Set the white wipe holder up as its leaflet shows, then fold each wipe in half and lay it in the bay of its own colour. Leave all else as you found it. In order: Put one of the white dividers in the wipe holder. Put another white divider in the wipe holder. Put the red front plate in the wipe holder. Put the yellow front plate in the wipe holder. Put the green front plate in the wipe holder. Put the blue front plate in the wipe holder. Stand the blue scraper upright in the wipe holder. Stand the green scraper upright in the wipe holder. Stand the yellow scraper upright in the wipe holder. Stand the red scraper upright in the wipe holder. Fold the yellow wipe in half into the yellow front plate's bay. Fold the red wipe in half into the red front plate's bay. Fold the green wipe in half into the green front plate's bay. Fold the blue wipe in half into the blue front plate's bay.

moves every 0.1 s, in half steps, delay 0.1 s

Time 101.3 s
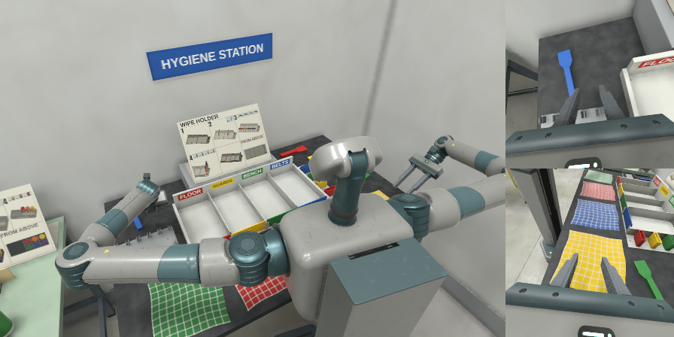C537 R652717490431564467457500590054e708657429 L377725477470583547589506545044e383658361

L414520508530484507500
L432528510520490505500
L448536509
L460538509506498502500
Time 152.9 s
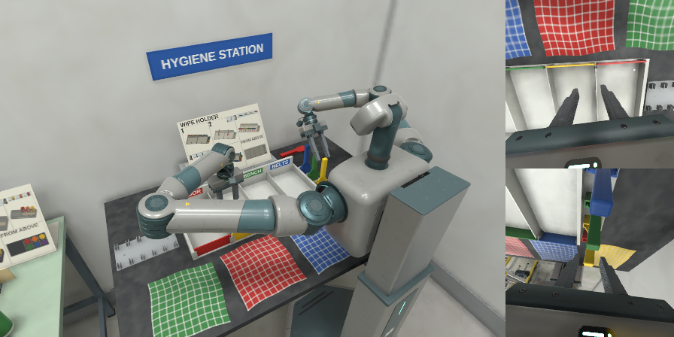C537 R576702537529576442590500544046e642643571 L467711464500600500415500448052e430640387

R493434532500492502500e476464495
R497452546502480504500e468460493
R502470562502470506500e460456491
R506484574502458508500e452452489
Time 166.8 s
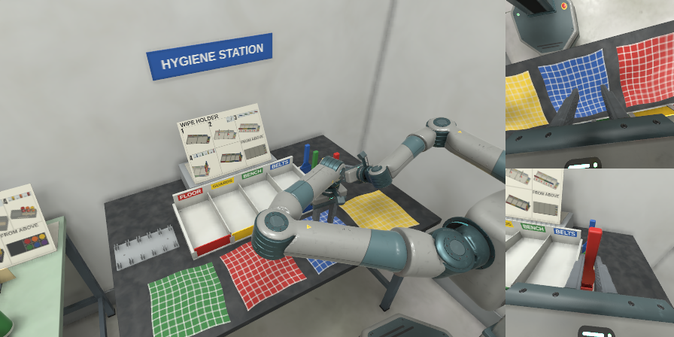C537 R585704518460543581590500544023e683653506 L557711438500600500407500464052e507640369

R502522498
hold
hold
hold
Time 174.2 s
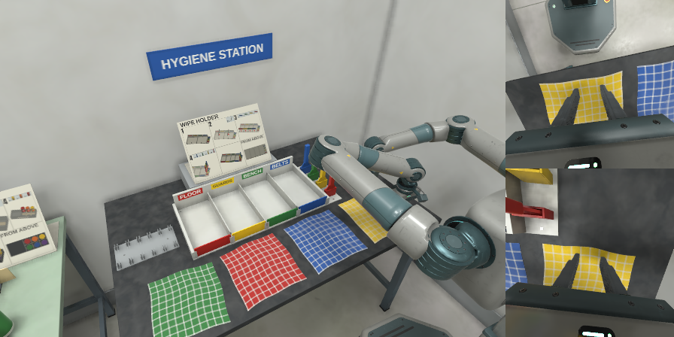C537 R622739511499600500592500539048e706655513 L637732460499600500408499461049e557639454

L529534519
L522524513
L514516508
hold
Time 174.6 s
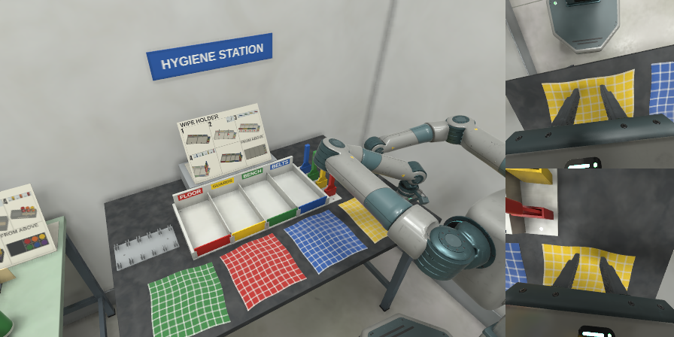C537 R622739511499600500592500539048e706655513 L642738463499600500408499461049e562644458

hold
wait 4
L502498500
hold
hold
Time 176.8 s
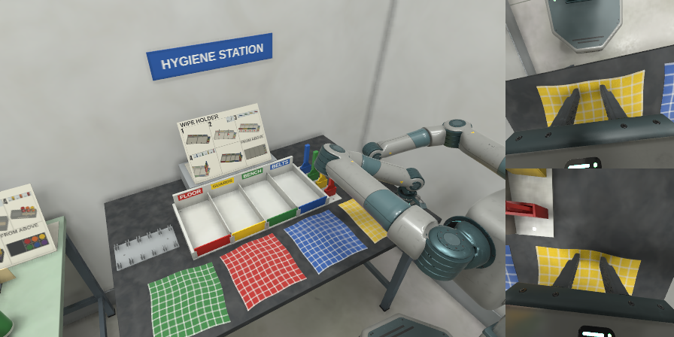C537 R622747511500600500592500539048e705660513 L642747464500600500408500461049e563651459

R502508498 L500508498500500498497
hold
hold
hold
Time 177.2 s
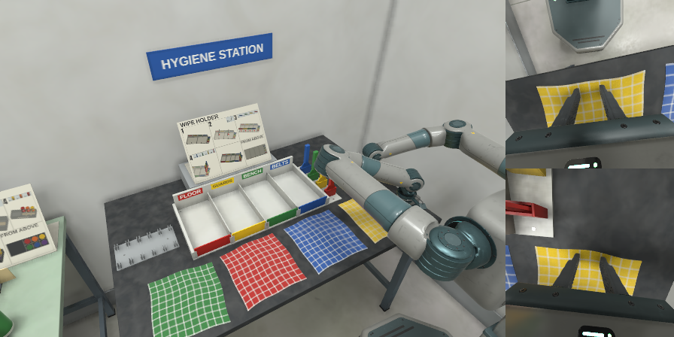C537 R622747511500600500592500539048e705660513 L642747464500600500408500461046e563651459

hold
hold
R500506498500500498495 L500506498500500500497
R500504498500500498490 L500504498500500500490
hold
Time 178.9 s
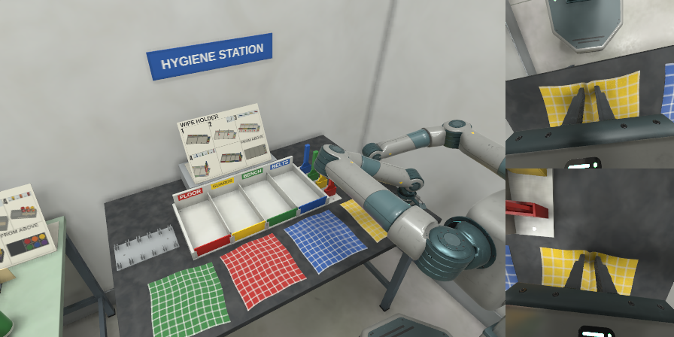C537 R622747511500600500592500539024e705660513 L642747463500600500408500461023e563651459

R502504500500500498497 L502504498500500500497
hold
R502504498500500498496 L502504498500500500496
hold
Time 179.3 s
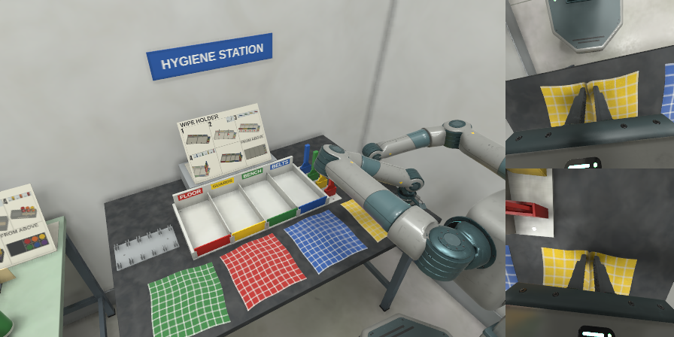C537 R622747511500600500592500539017e704660513 L642747463500600500408500461017e563651459

R502504498500500500500 L500504498500500500497
hold
R504504498500500500495 L500504498500500500496
hold
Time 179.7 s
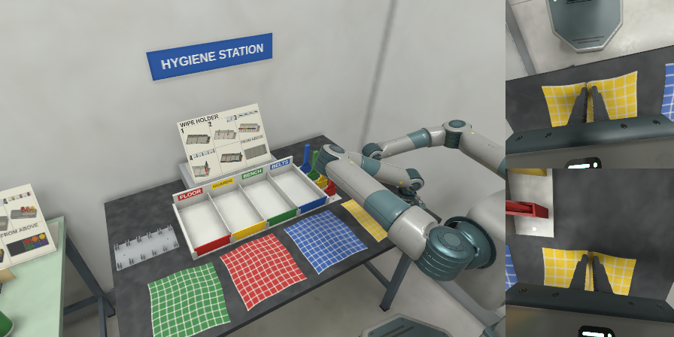C537 R622747511500600500592500539014e704660513 L642747464500600500408500461012e563651459

R504504500500500500497
hold
L500504498500500500495
hold
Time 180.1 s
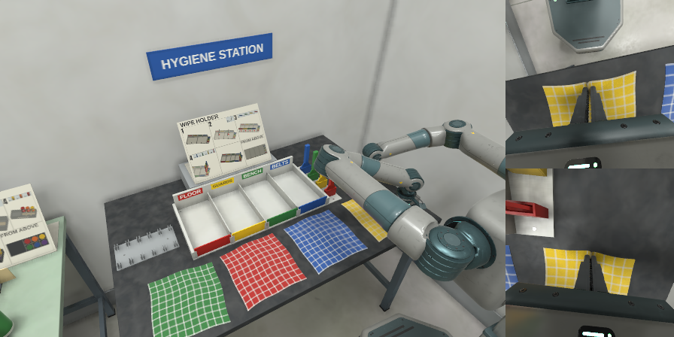C537 R622747511500600500592500539003e705660513 L642747464500600500408500461006e563651459

R502504500500500498500
hold
hold
hold
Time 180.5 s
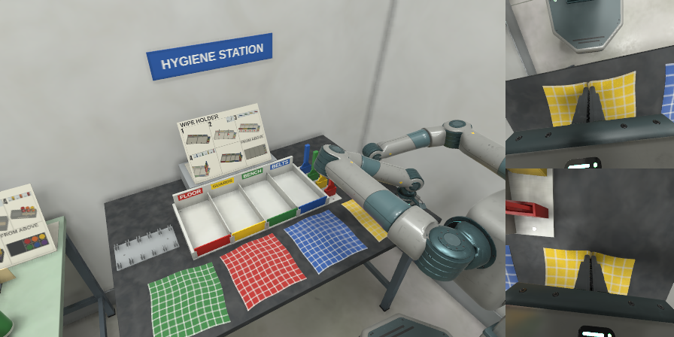C537 R622747511500600500592500539003e705660513 L642747464500600500408500461002e563651459

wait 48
R502502500 L500502498
R502498500 L500498498
R502484500 L500486498e498486498
R502470498 L500470498e496474496
R502454498 L502454498e500462496
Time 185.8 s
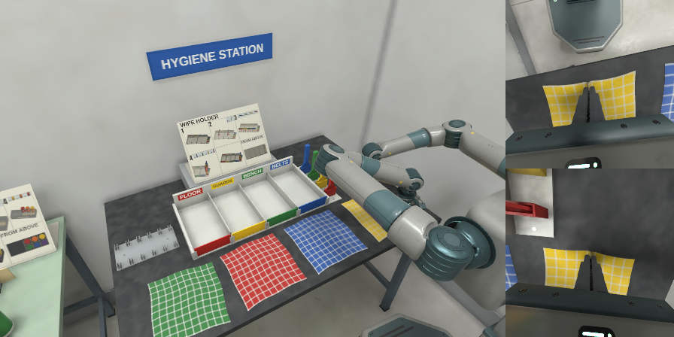C537 R622746511501600500592499539003e704660513 L642746464500600500408500461002e563651459

R502444496 L502444496
R502440496 L502440496
R502438498 L500440498
R500440498 L500440498
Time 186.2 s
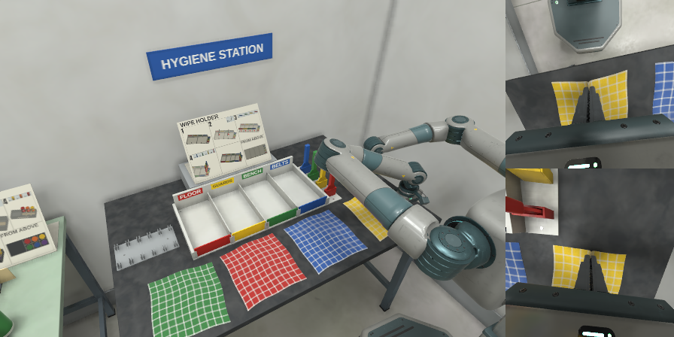C537 R622738511500600500592500539003e705655513 L642738463500600500408500461002e562644458

R500438498 L500440498
R500438498 L500438498
R502436498 L502436498
R502436498 L502436498
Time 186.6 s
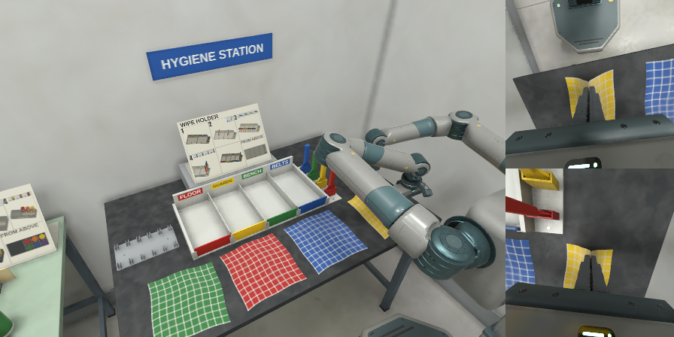C537 R622728511500600500592500539003e706650513 L642728464500600500408500461002e562638456

R502434498 L502436498
R500432498 L500434498e496454484
R500428498 L500428498
R500426498 L500424498
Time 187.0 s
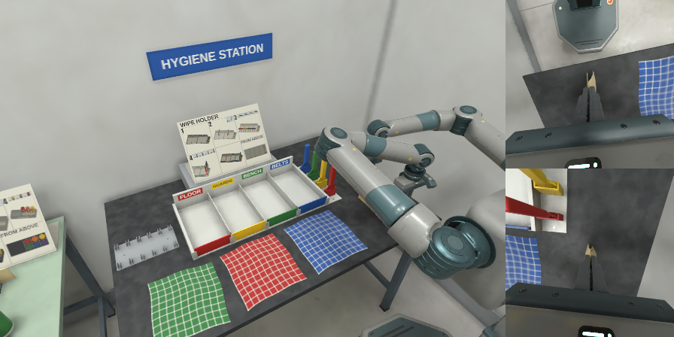C537 R622718511500600500592500539003e707644512 L642718464500600500408500461002e561631454

R500422498 L502424498
R502426496e498458492 L502428498
R502434498e498460492 L502436498
R502452498 L500452498
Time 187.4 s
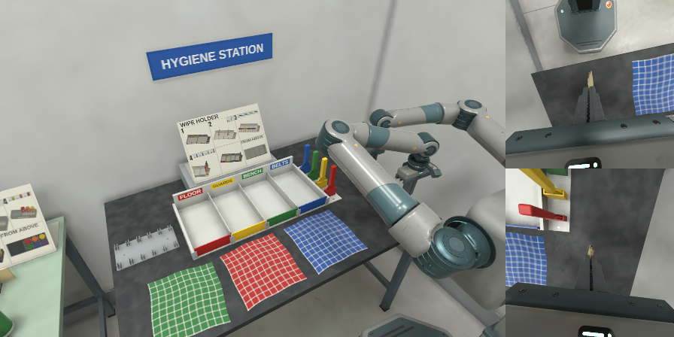C537 R622706511500600500592500539003e707637511 L643706464500600500408500461002e561623451

R500470498 L500470498
hold
L500494498
hold
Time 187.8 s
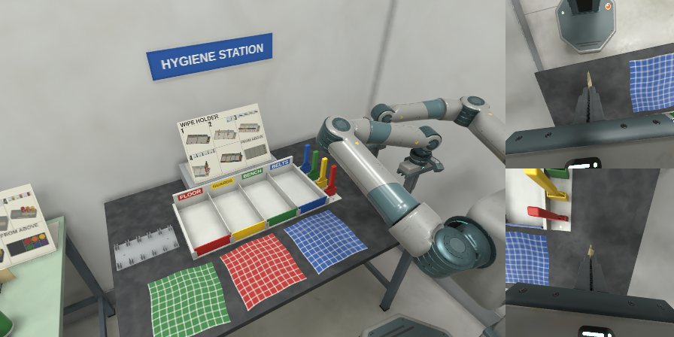C537 R622701511501600500592499539003e707633510 L642701464500600500408500461002e560620450

hold
hold
hold
hold
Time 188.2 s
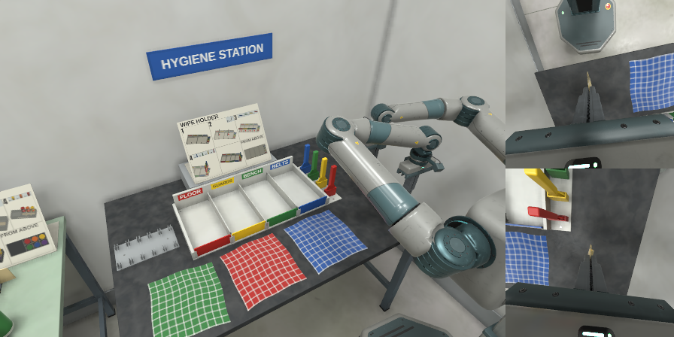C537 R622701511501600500592499539003e707633510 L642701463500600500408500461002e560619450

R500498498
hold
hold
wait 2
B500505500
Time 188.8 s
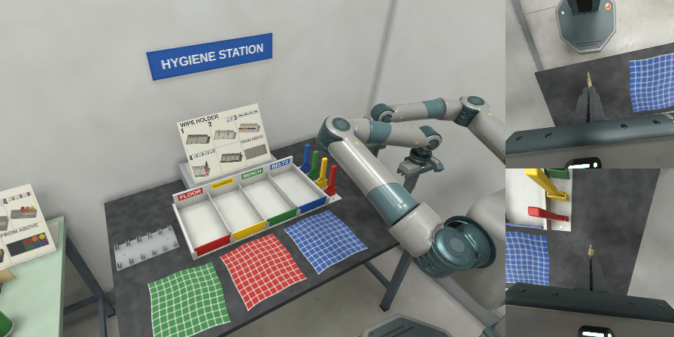C537 R622701511501600500592499539003e707633510 L642701463500600500408500461002e560619450

B500516501
B500531502
B501544502
B501554503
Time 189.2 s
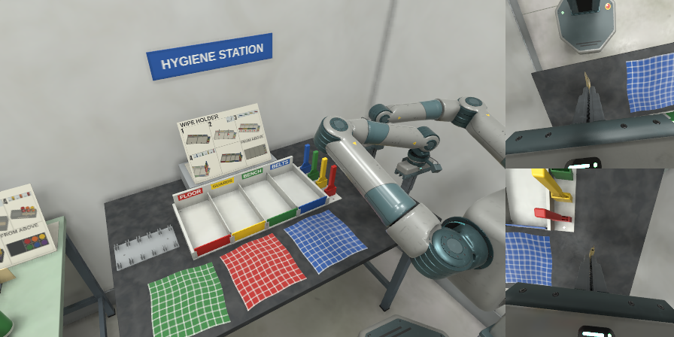C537 R617701509500600500592500540003e700633508 L638701462499600499408499461002e554619447

B500560504
B500562504
B501560503
B501554503
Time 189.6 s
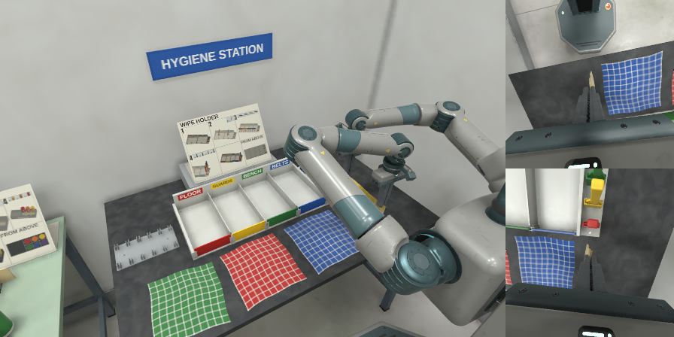C537 R591701499501600500591499541003e676633500 L612701452500600500408500460002e530620437

R504498500 B500544502
B500532502
B500518501
B502507501
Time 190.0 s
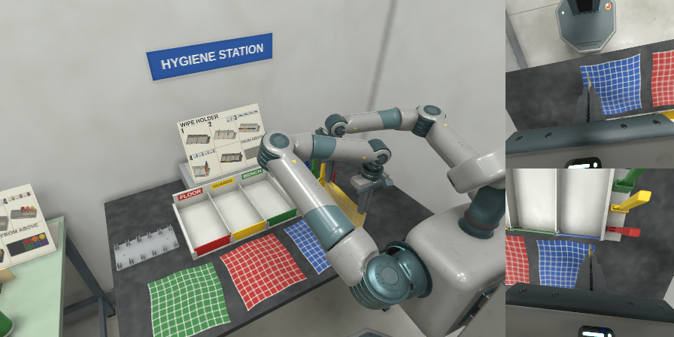C537 R571701491501600500591499541003e657633493 L593701445501600500409501459002e512620430

B507506501
B515514502
B523524502
B530532503
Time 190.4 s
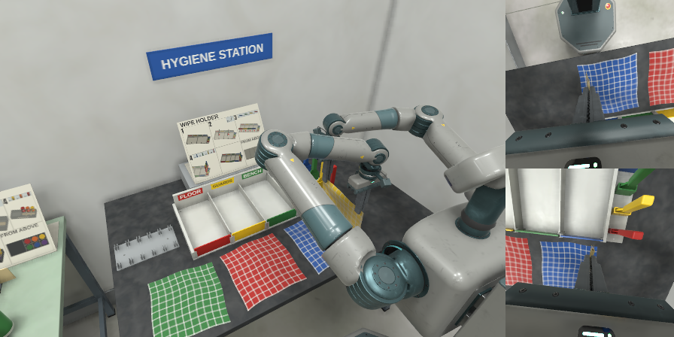C537 R569701493500600500591500541003e652633494 L590701446499600500409499459002e507619430

B535538504
B540542505
B544545505
B546548505
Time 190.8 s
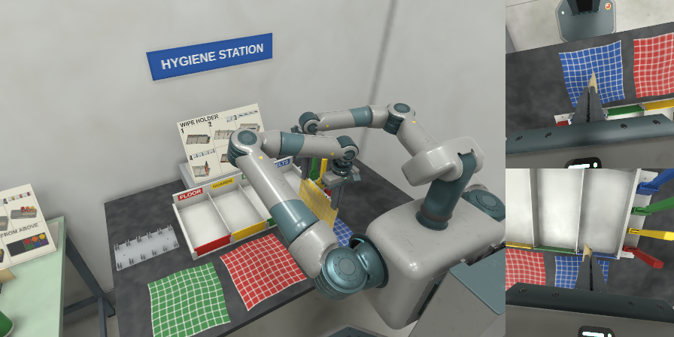C537 R545701499501600500590499543003e630633502 L567701453500600500409500458002e486620436

B547549505
B547549505
B546548505
B542544505
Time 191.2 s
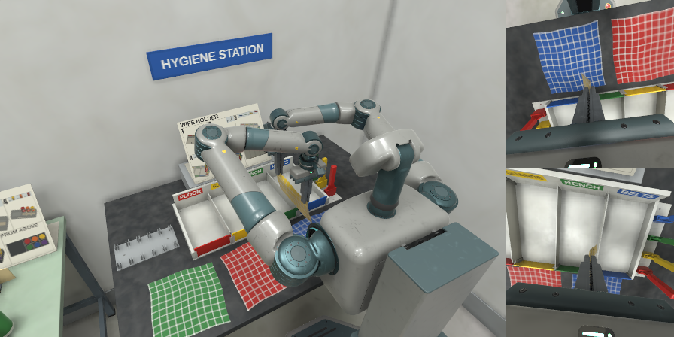C537 R517701509501600500590499544003e602633512 L539701463500600500410500457002e458620445

B537539505
B532533504
B526527503
B519520502
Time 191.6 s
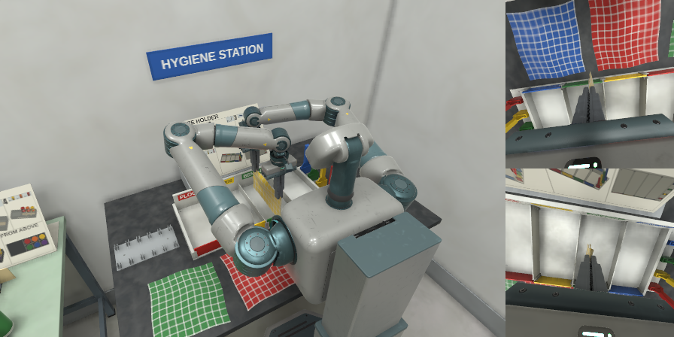C537 R492701516501600500589499545003e577633521 L516701470501600500411500455002e435619451

B511512501
hold
hold
hold
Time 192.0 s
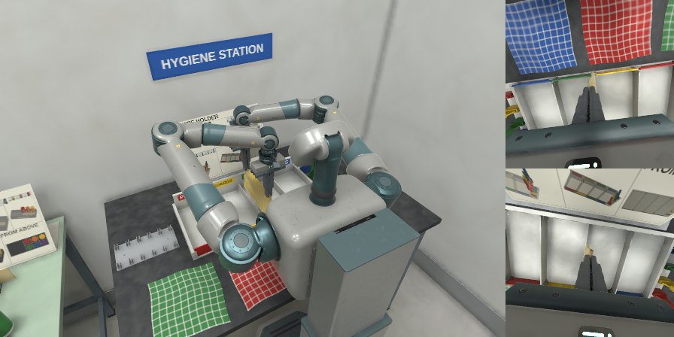C537 R484701518501600500589499545003e570633523 L507701472501600500411500455002e427619453

hold
hold
hold
hold
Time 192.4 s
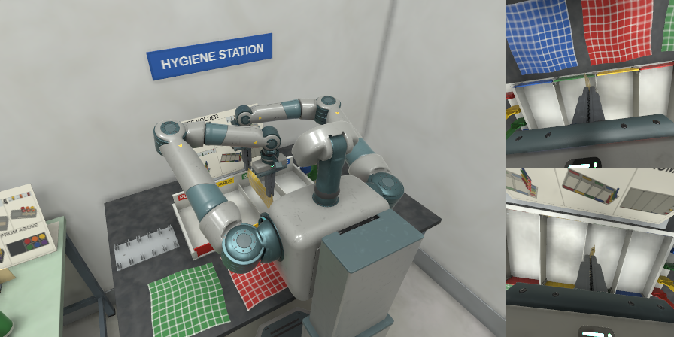C537 R485701518501600500589500545003e570633523 L509701472500600500411500455002e427619453

hold
hold
hold
hold
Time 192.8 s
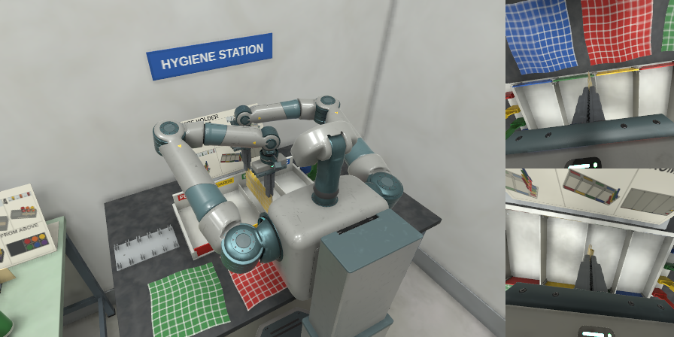C537 R485701518501600500589499545003e570633523 L508701472500600500411500455002e427619453

hold
hold
hold
hold
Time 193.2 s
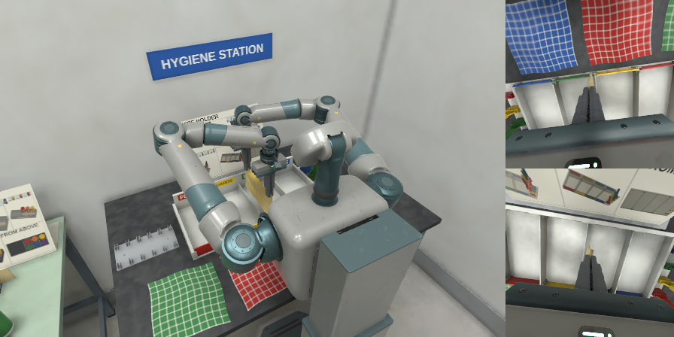C537 R485701518501600500589499545003e570633523 L508701472500600500411500455002e427619453

hold
hold
hold
hold
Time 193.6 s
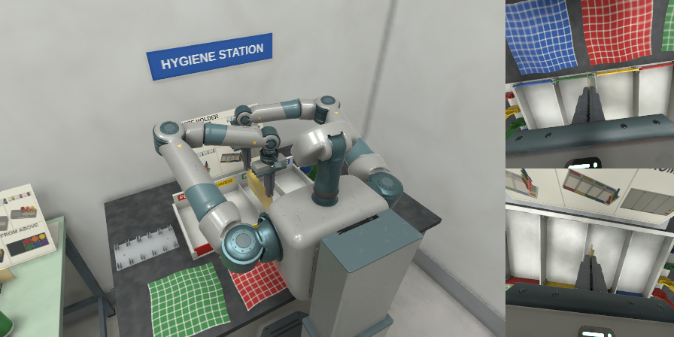C537 R485701518501600500589499545003e570633523 L508701472500600500411500455002e427619453

hold
hold
hold
hold
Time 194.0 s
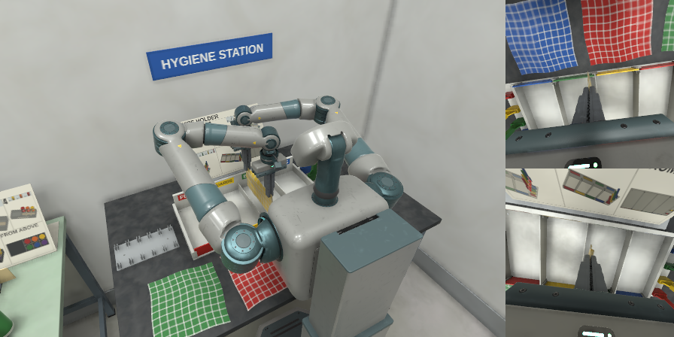C537 R485701518501600500589499545003e570633523 L508701472500600500411500455002e427619453

hold
hold
hold
hold
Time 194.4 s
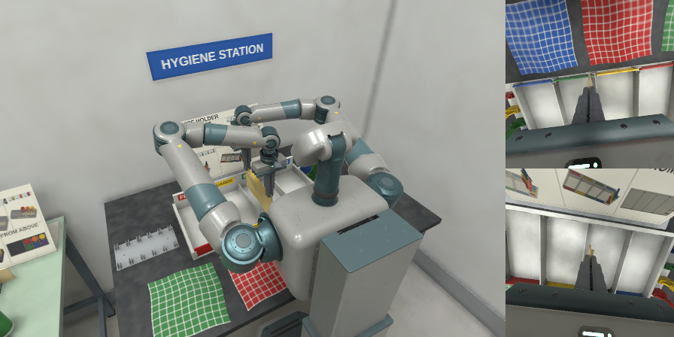C537 R485701518501600500589499545003e570633523 L508701472500600500411500455002e427619453

hold
hold
hold
hold
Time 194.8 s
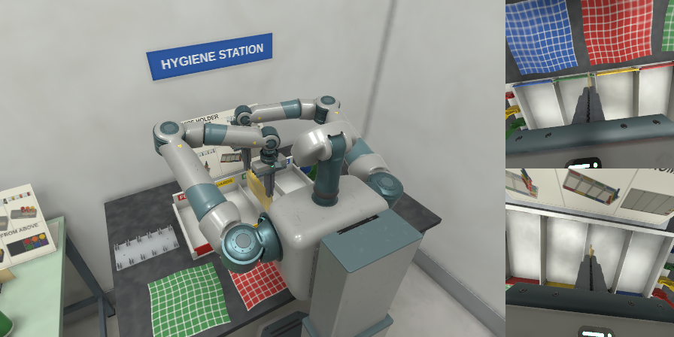C537 R485701518501600500589499545003e570633523 L508701472500600500411500455002e427619453

hold
R500500500 L500500500
R500504502 L498504502
R496516512 L494516512
R493528522 L491530520
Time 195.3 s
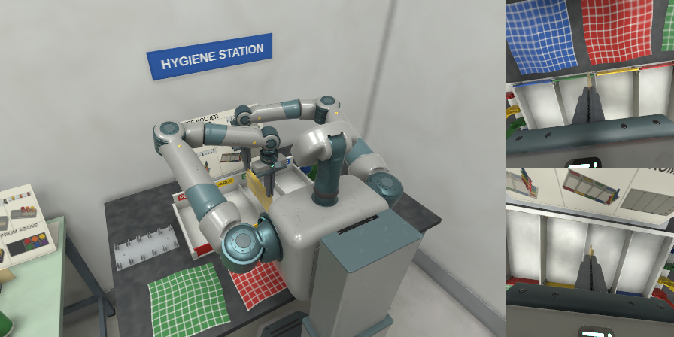C537 R485701518501600500589499545003e570633523 L508701473500600500411500455002e427620453

R489540532 L487542530
R485548538500502502500 L485548536
R483552538 L483550538502502500500
R483552534 L481550533
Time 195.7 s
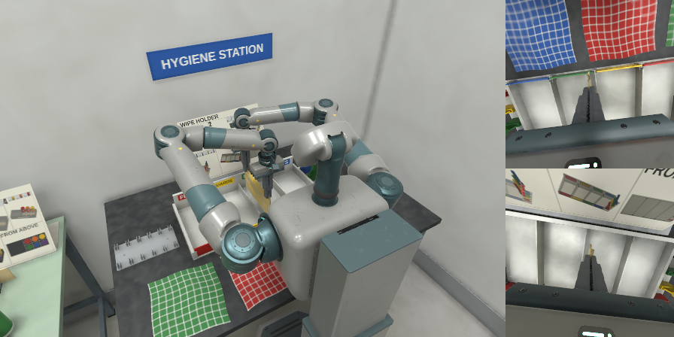C537 R483707523500600500589500545003e568637524 L506707477500600499411500455002e426625455

R479548523 L475548521
R472540509 L470542507
R468536495 L466538495
R464534485 L462534485e467520481
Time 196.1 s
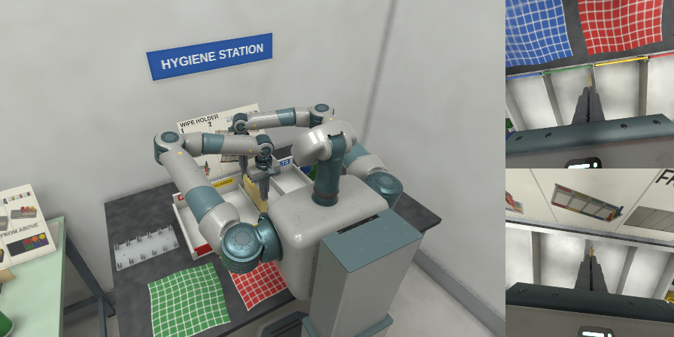C537 R480715528500600500590500545003e565642524 L503715481500600500410500456002e424631455

R461532481 L461534481
R461532479 L459532479
R461532479 L461532479
R461532479 L461532479
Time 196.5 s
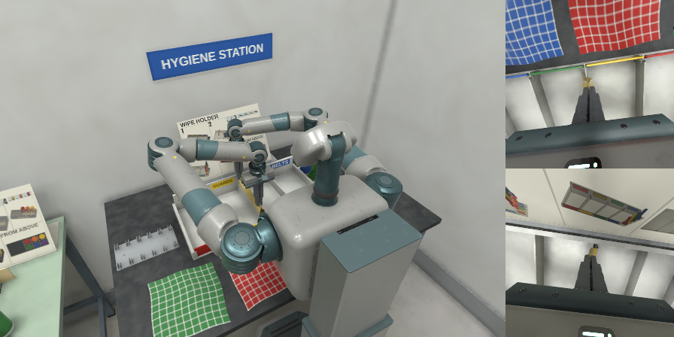C537 R474721525500600500589500545003e559646522 L496721479500600500410500456002e419634452

R461534479 L463534479
R463536479 L465534479
R463536479 L465534481
R465536481 L465536481500500502500
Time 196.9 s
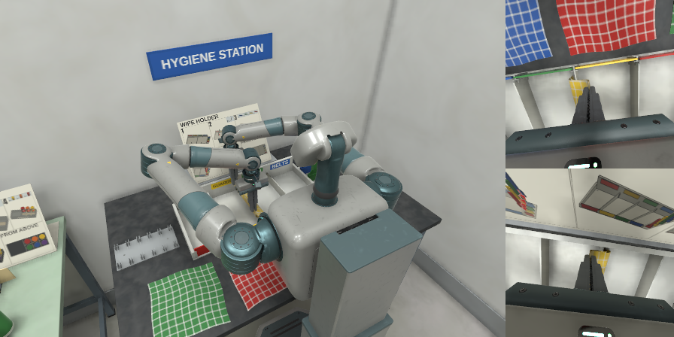C537 R467727522500600500589500545003e552649520 L490727476501600500410501456002e413638448

R465536481 L465536481
R465536481 L465536481
R465536481 L463536481
R465534481 L465536481
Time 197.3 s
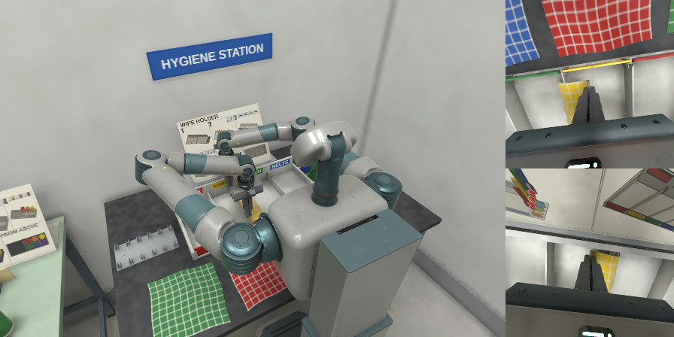C537 R462733519500600500590500545003e546653517 L484732473500600500410500456002e408642444

R467532481 L465532481e473520473
R470528483 L467530481e473516473
R472522483 L470524483
R472520485 L472520485
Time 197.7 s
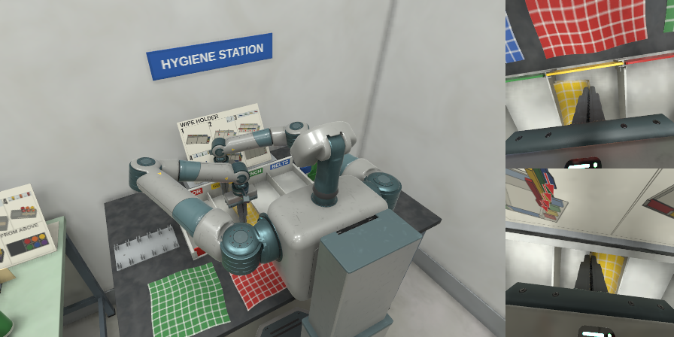C537 R456738516500600500589500545003e540657514 L479738470500600500410500456002e404646440

R472518483 L474518485
R474518485 L476516485
R476514487 L478514487
R480512489 L480514487
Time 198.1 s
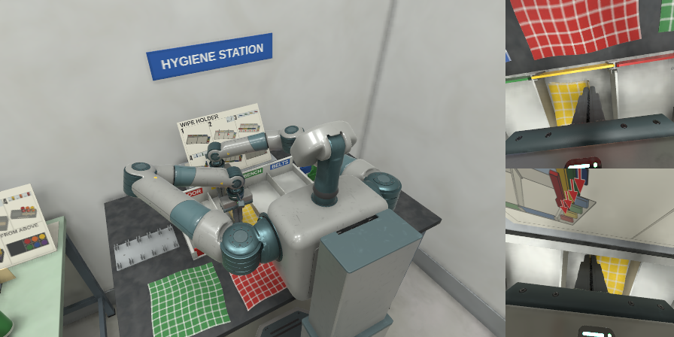C537 R451742514500600500589500545003e535660511 L474742468500600500410500456002e400648436

R486508490 L486510490
R492506492 L490506494
R496502496
L500500498
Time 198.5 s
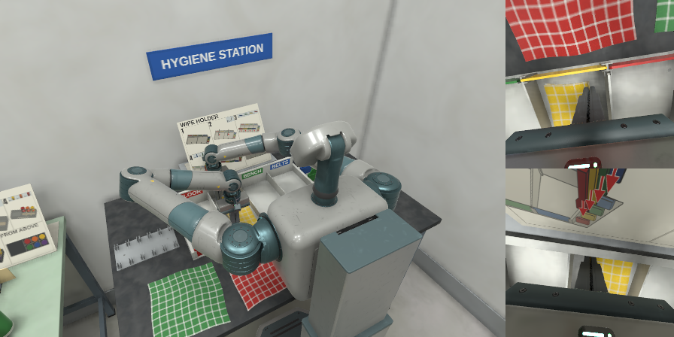C537 R448744513500600500589500545003e532661509 L471744466500600500410500456002e398649433

hold
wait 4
R504498500 L504498500
hold
hold
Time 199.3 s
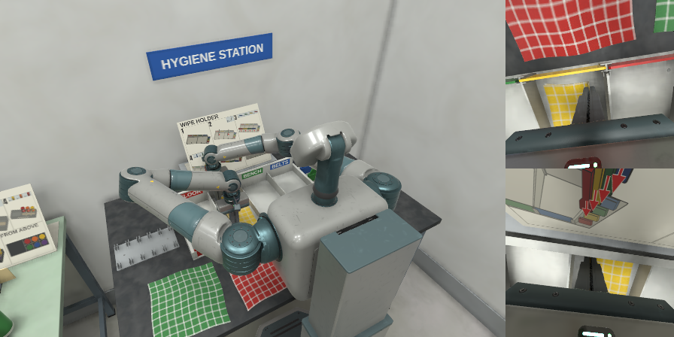C537 R448744513500600500589500545003e532661509 L471744466500600500410500456002e398649433

hold
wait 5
R502498498500500500511 L502500500500500500512
hold
hold
